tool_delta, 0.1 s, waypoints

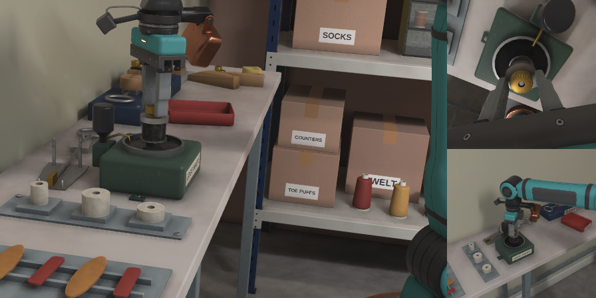R -94 280 1099, -1 100 0, -51 -1 86, 38. Camera 414, 2 30 95, 100 -7 0

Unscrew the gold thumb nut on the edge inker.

R500500500500500499462
